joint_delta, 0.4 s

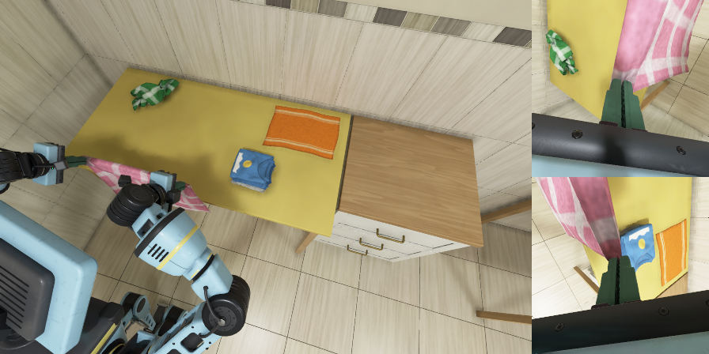R joints 155 40 -83 100 -93 95 -30, 569 -194 1131, 58 0 -81, 81 0 58, 2. L joints 156 35 -85 99 88 -94 -26, 566 152 1128, 58 0 -81, -81 0 -58, 1. Torso joints 297. Base. Camera 369 -522 1787, 41 12 -90, 27 -96 -1

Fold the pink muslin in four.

R500500500500499500500498 L500500500500499500500499 B500500500
